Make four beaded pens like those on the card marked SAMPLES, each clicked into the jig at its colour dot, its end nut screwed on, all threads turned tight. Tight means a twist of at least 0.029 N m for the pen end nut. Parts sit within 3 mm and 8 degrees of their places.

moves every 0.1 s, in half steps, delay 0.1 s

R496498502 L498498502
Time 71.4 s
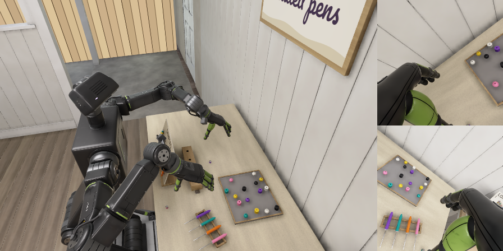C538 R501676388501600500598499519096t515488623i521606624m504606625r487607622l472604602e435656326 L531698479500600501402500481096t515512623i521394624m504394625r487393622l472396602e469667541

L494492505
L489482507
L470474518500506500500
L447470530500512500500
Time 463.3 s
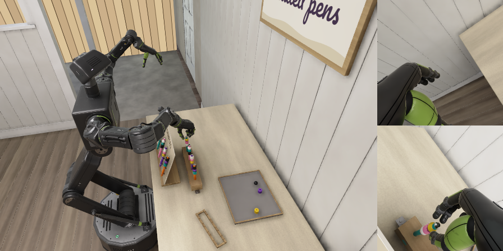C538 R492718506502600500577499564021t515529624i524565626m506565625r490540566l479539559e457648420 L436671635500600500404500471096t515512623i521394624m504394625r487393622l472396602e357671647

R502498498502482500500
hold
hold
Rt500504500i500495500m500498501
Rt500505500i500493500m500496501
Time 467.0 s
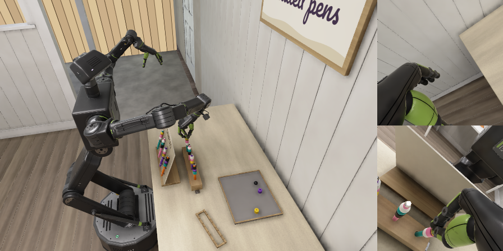C538 R493719506502600500402502481000t515540624i523546624m507555626r490543556l478542551e471654459 L436672635500600500404500471096t515512623i521394624m504394625r487393622l472396602e357671647

R500498500504602500500
R502496500502602498500t502512496i498495498
R504498498502604498500
R504498498504604498500
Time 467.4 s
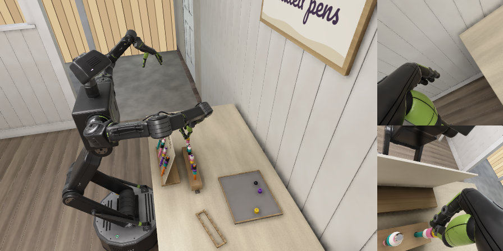C538 R492719506501600499416501554000t515543623i524548625m506553625r490543556l478542551e469653442 L436671635500600500404500471096t515512623i521394624m504394625r487393622l472396602e357671647

R504498496504602498500
R506498495502592496500e460482434
R507498495502576496500e468496445
R506498497504546498500i498493497e480500466
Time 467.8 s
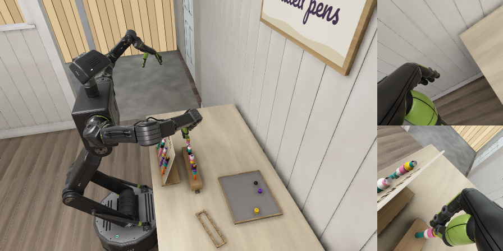C538 R491719506500600500474500597000t514544623i524548625m506553625r490543556l478542551e460648426 L436671636500600500404500471096t515512623i521394624m504394625r487393622l472396602e357671647

R506496497502518498500
hold
hold
R507496493
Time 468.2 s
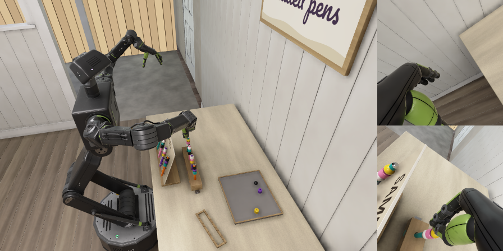C538 R492719507499600501495499600000t515544623i525549625m506552625r490543556l478542551e458648422 L436672636500600500404500471096t515512623i521394624m504394625r487393622l472396602e357671647

R509494491500492496500t501505497i498496498m500497498r500499502l500499501
R509494493502468496500t500495500i500505500m500505500r500500504l501497503
R507496493502440496500t499486502i499510500m500511501r500498507l501498507
R507500495502414496500t498484502i500515501m500513501l501498507
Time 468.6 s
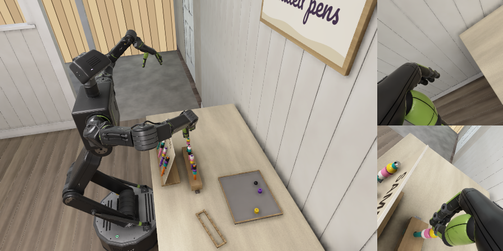C538 R492718506500600501486499599000t517545622i525551626m506553625r490543557l478541552e459650422 L436671636500600500404500471096t515512623i521394624m504394625r487393622l472396602e357671647

R506502497502398498500t496483503
R500502500500390500500i499506500m500504500r500500502l500500503
R498500502500388498500t499498500r500500502
R496498500502388498500r500500502
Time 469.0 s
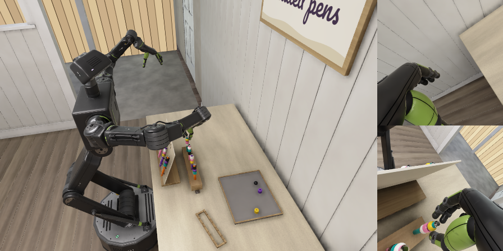C538 R494718506500600502426499567023t515528625i525565626m506565625r490541563l479539559e468657435 L437672635500600500404500471096t515512623i521394624m504394625r487393622l472396602e357671647

R496498498502388500500
R498498498500390500500r500499501e512500591
R498500500500390498500r500499501
R498498500502388498500e498474571
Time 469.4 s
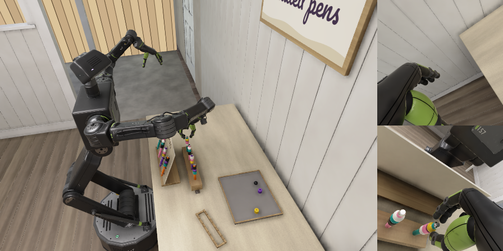C538 R493718506499600503400499492022t515528624i523565626m506565625r490541565l479539560e473660455 L436672636500600500404500471096t515512623i521394624m504394625r487393622l472396602e357671647

R498498498500388498500
R498496496500388498500
R498498496500390500500e492474517
R498498498500390500500
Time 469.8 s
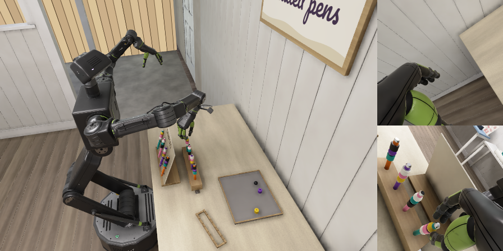C538 R493718507498600502438500422022t515528624i523565626m506565625r490540566l479539560e472655465 L436672636500600500404500471096t515512623i521394624m504394625r487393622l472396602e357671647

R498498498500392500500
R498496498502394500500e484452484
R498496498502394500500
R496498496502392500500e483462458
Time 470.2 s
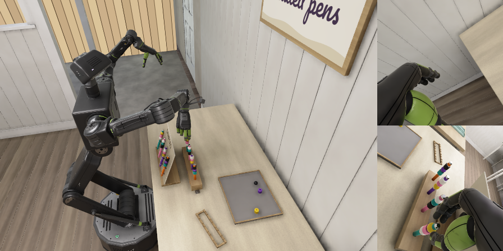C538 R493718507497600500515501401022t515528624i523565626m506565625r490540566l479539560e469647463 L436672636500600500404500471096t515512623i521394624m504394625r487393622l472396602e357671647

R496500496502392500500
R498498496502394500500e489496423
R498498496502394500500
R498498496502392500500
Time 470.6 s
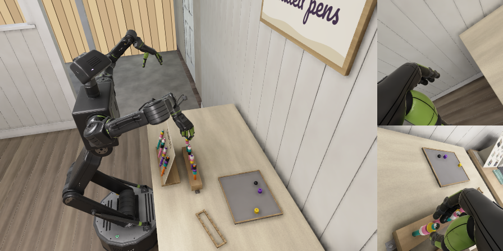C538 R493718506498600499582501442022t515528624i523565626m506565625r490540566l479539560e466642450 L436671636500600500404500471096t515512623i521394624m504394625r487393622l472396602e357671647

R498498496502394500500
R500496496502408500500
R500496496502428500500e474514432
R500498496502458498500
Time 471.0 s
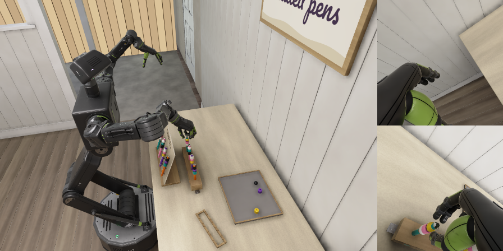C538 R493718506499600498599501515022t515528624i523565626m506565625r490540566l479539560e462646430 L436671635500600500404500471096t515512623i521394624m504394625r487393622l472396602e357671647

hold
hold
hold
R498498500t500505500i500494500m500495500
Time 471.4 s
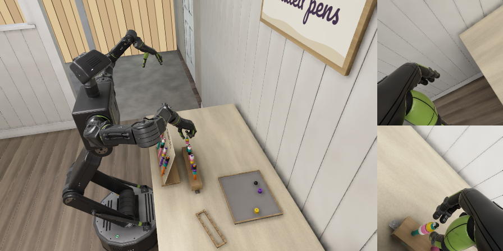C538 R493718506501600498594500533022t515528624i523565626m506565625r490540566l479539560e460646425 L436672636500600500404500471096t515512623i521394624m504394625r487393622l472396602e357671647

hold
R498496498i500494500m500495500
R498496498500504502500t500504500i500494500m500494500
R498500498500528500500t500504500i500494500m500495500
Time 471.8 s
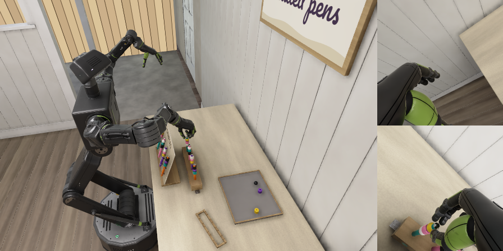C538 R493718506501600499595500533012t515533624i524559626m506561626r490540566l479539560e460646426 L436672636500600500404500471096t515512623i521394624m504394625r487393622l472396602e357671647

R498502498500558498500i500494499m500494499
R498502500500584498500t500499500i500498499m500494499e527482579
R498500500500600498500t501504499i499497499m500498499
R498498500500606498500t502511497i499496499m500497498r500500498l500500498
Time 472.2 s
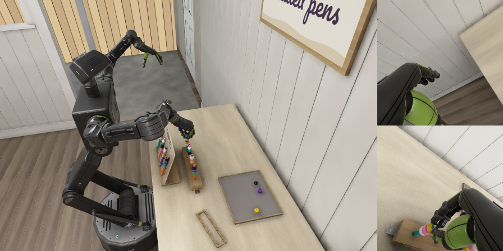C538 R493718506500600499600500495006t514534625i524554625m506555626r490540566l479539560e463644436 L436671635500600500404500471096t515512623i521394624m504394625r487393622l472396602e357671647

R498498500500608498500t503517494i499494498m500496497r500500497l501500497
R498498498500608498500m500494497e516504589
R498500498500606498500t503514495i498493497m499492496r500500497l501501497
R500500498498608498500m499490496r500500497e504502574
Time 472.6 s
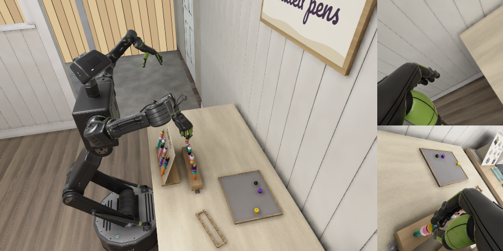C538 R493719507501600500566499425003t514537624i524553625m507557626r490540563l479539557e468644455 L436672636500600500404500471096t515512623i521394624m504394625r487393622l472396602e357671647

R500498498500608498500t503512496i498494498l500500498
R500498498500606496500r500500497l500500498
R500500496500606498500e509530527
R500498496500608498500r500501497l500501498
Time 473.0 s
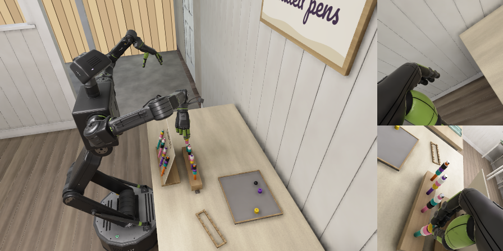C538 R493719507502600499492499400002t514537623i524552625m506557626r490540560l479540555e469647467 L436672636500600500404500471096t515512623i521394624m504394625r487393622l472396602e357671647

R500498496502606498500
R500500498502606498500
R500498496500608498500t504513496i499497499m499489495r500501498l500501498
R500498496500606498500e501508456
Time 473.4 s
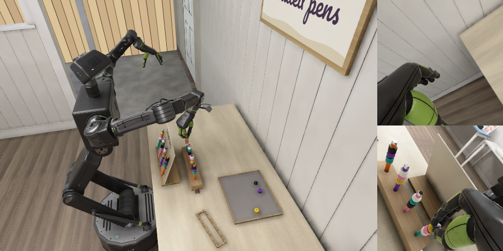C538 R493719507501600498422500437002t515537624i523550625m506557626r490541558l479541553e471653467 L436672636500600500404500471096t515512623i521394624m504394625r487393622l472396602e357671647

R500498496502606496500
R500498496500606496500t499511496i500501500m500488494r499502499
R500498496500606498500t496508497i499496498
R500498498502606496500t498508497m500492497
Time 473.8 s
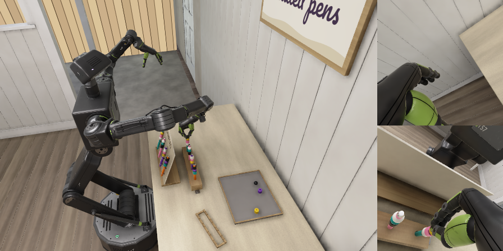C538 R493718506501600497401501512000t519542623i523550625m506555626r490542556l478541551e471654455 L436671635500600500404500471096t515512623i521394624m504394625r487393622l472396602e357671647

R502500498502604496500
R504498496502592496500
R504498496502574498500
R504500496502542498500m499491495
